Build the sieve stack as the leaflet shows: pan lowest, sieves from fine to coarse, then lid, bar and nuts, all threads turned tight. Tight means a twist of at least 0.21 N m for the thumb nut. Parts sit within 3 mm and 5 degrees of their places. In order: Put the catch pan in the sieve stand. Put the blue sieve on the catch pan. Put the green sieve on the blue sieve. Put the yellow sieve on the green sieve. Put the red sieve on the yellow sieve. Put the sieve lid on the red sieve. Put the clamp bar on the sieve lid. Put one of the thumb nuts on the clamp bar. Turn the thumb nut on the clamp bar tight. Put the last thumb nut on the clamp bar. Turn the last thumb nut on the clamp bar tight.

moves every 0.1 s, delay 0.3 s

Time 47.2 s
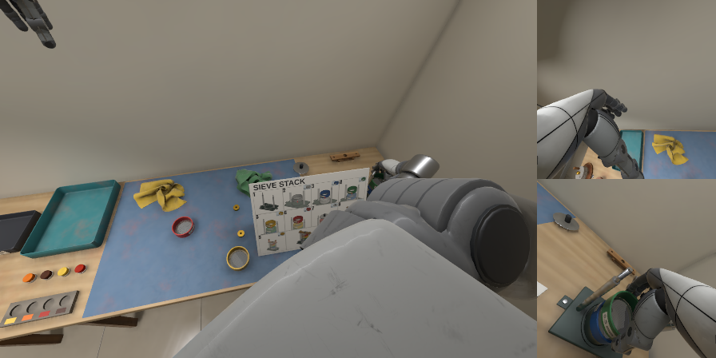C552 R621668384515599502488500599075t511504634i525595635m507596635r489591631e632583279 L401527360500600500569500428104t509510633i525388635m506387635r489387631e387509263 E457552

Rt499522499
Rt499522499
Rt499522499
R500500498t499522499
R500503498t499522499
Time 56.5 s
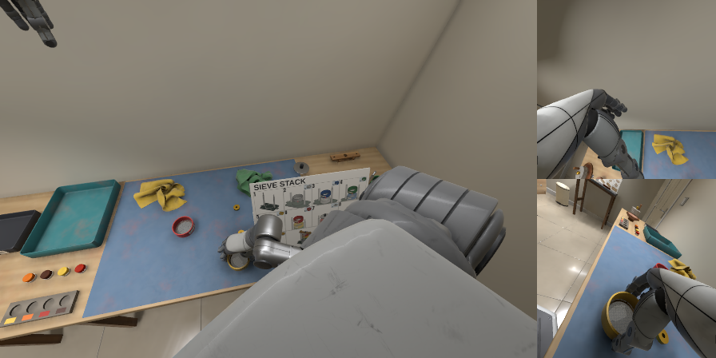C552 R473687309499600493400500510075t511504634i525595635m507596635r489591631e581637283 L402526360500600500569500427104t509510633i525388635m506387635r489387631e388509264 E457552

R492452514492496502500t501521499
R491448518490497502500t501521499e487496545
R490446522490498502500t501522499e483494547
R491446524489499502500t501522499e483492549
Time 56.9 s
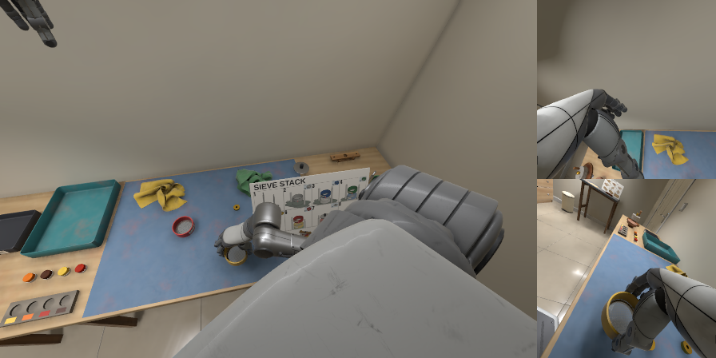C552 R471672312498599487400499505075t511504634i525594635m507596635r489591631e579636294 L402526360500600500569500427104t509510633i525388635m506387635r489387631e388509264 E457552

R492447527489500502500t501522499e484489549
R494448529489500502500t501522499e485486547
R497449530490501502500t501522499e487483544
R500450532492501501500t501522499e489481541
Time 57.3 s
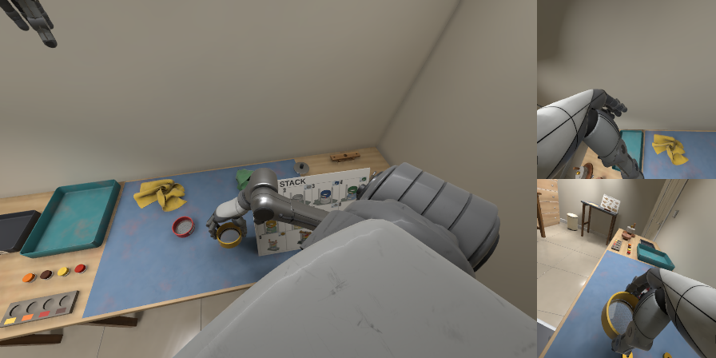C552 R468653320496597475400497503075t511504634i525594635m507596635r489591631e575634308 L402526360500600500569500428104t509510633i525388635m506387635r489387631e388509263 E457552

R504452534493502501500t501522499e493479538
R508455535494502501500t501522499e497478535
R513457536495503501500t501522499e502477531
R518459537496504501500t501522499e505477527
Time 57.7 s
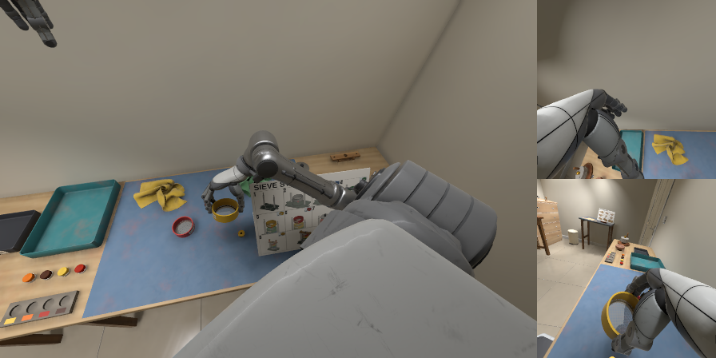C552 R468630335493592462400495505075t511504634i525594635m507596635r489591631e570625329 L402527359500600500569500427104t509510633i525388635m506387635r489387631e388509263 E457552

R524462537497505501500t501522499e511477521
R530466535498506500500t501522499e516478515
R536470532499507500500t501522499
R542476529500508500500t501522499
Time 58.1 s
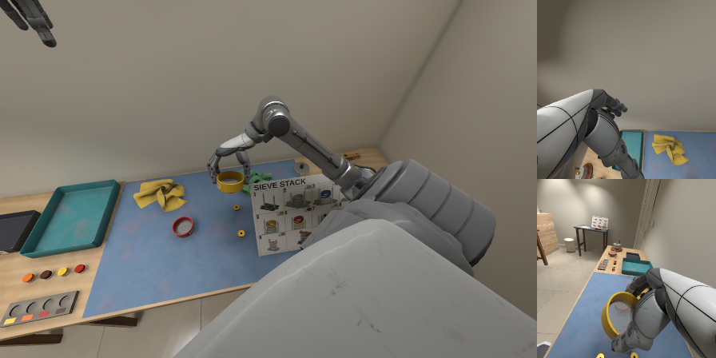C552 R474613350490590457401494511075t511504634i525594635m507596635r489591631e573616339 L402526359500600500569500427104t509510633i525388635m506387635r489387631e388509263 E457552

R548482524500510500500t501522499
R553487519500511499500t501522499e534491484
R556493514500512499500t501522499e534496476
R557497510500513499500t501522499e534499470
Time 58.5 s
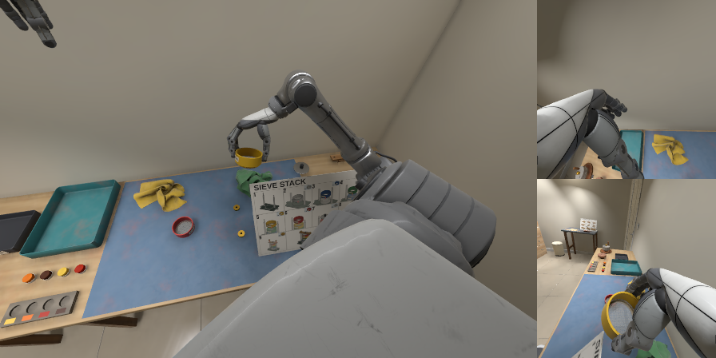C552 R488604361485589457402493521075t511504634i525594635m507596635r489591631e581610340 L402527359500600500569500427104t509510633i525388635m506387635r489387631e388509263 E457552

R558501506500513499500t501522499e533500465
R558503503500513499500t501522499e530501462
R558505501500513499500t501522499e526502461
R558507500500512499500t501522499
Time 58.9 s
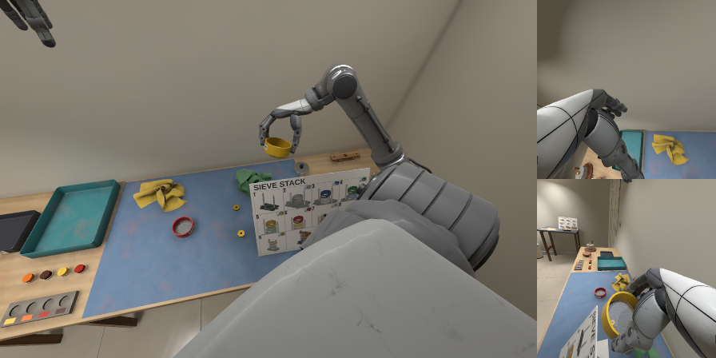C552 R514602368476589461409493540075t511504634i525594635m507596635r489591631e599608326 L402526359500600500569500427104t509510633i525388635m506387635r489387631e388509263 E457552

R559509500500512499500t501522499
R559510500499512499500t501522499
R558510499499512499500t501522499
R558511499500512499500t501522499
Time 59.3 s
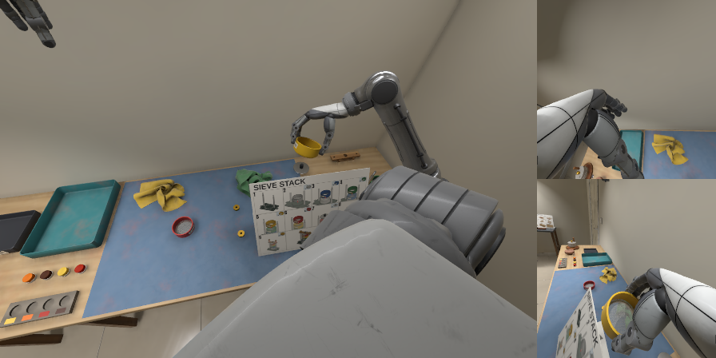C552 R534604370470589466416493554075t511504634i525594635m507596635r489591631e607609314 L402526359500600500569500427104t509510633i525388635m506387635r489387631e387509263 E457552

R558511499500512499500t501522499e508502469
R558511500500512499500t501522499
R558512501500511499500t501522499
R558513501500511498500t501522499
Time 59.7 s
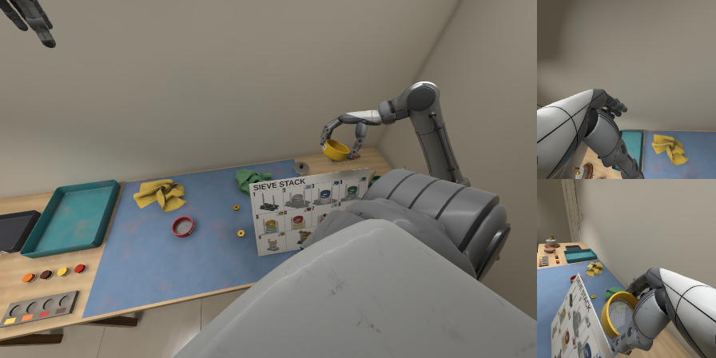C552 R560608371464589472428493569075t511504634i525594635m507596635r489591631e614609295 L402526359500600500569500427104t509510633i525388635m506387635r489387631e387509263 E457552

R557514501500511498500t501522499
R557515502500511497500t501522499
R556518503501511496500t501522499
R554520504502511495500t501522499
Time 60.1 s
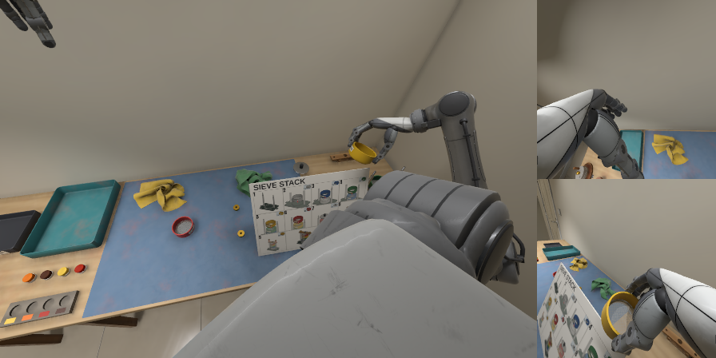C552 R584613372461589478440493580075t511504634i525594635m507596635r489591631e617608286 L402526360500600500569500427104t509510633i525388635m506387635r489387631e387509263 E457552

R552524506502511493500t501521499e499501496
R548528508503511490500t501521499
R539535510504510487500t501522499
R529541511504508484500t501522499
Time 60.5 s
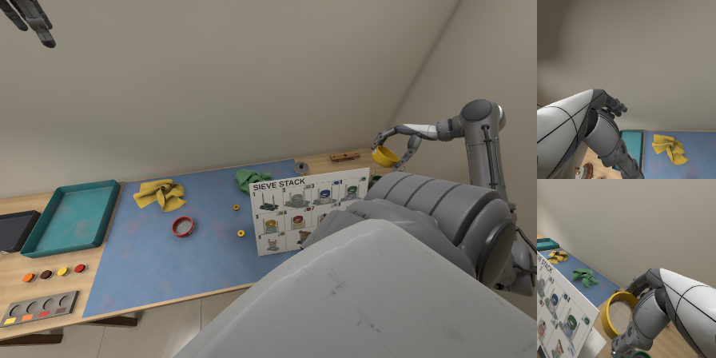C552 R606621375462592486453494588075t511504634i525594635m507596635r489591631e618607282 L401526360500600500569500427104t509510633i525388635m506387635r489387631e387509263 E457552

R517549511504505483500t501522499
R509553509504503483500t501522499
R502554507503500486500t501522499
R499550504502498490500t501522499
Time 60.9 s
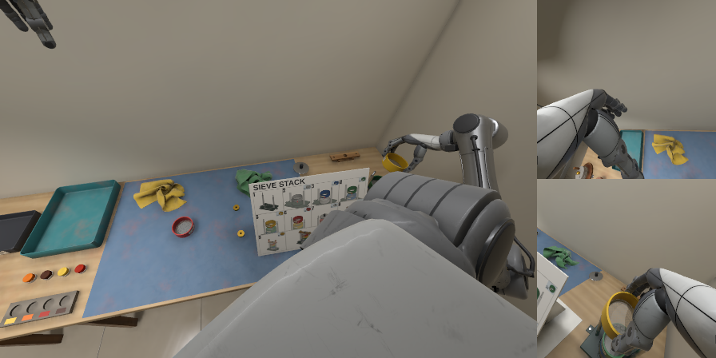C552 R619637381479598494462497592075t511504634i525594635m507596635r489591631e615611281 L401527360500600500569500427104t509510633i525388635m506387635r489387631e387509263 E457552

R499539501502497494500t501522499
R499527499501497497500t501522499
R499513498t501522499
R499505498t501522499
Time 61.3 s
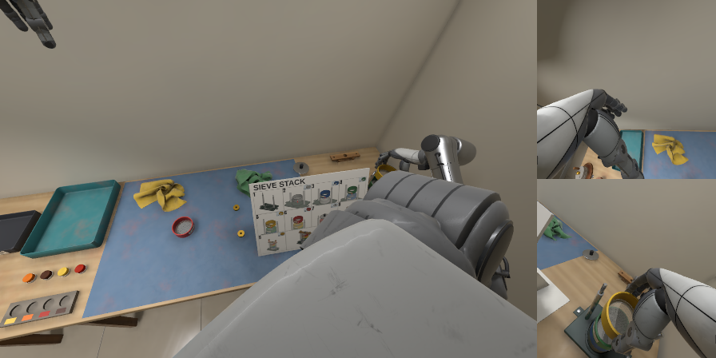C552 R621657383492600497460500592075t511504634i525594635m507596635r489591631e610617280 L401527360500600500569500428104t509510633i525388635m506387635r489387631e387509263 E457552

Rt501522499e496504502
Rt501522499
Rt501522499
Rt501522499
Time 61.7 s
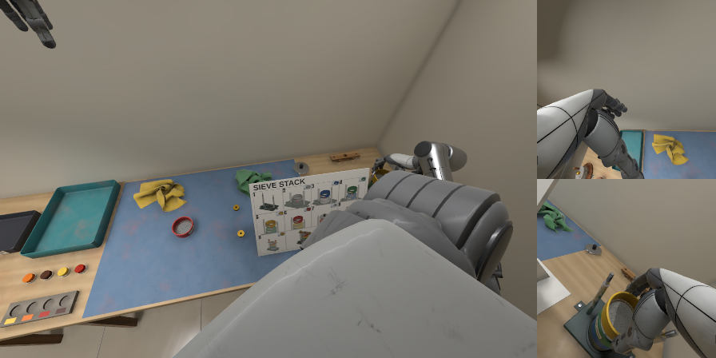C552 R620661383493600497459500591075t511504634i525594635m507596635r489591631e609618281 L401527359500600500569500427104t509510633i525388635m506387635r489387631e387509263 E457552

R501502499t501522499
R501506498t501522499
R501507498t501522499
R500507498t501516500i498490500m500495500
R500504499t500505500i499497500m500498500
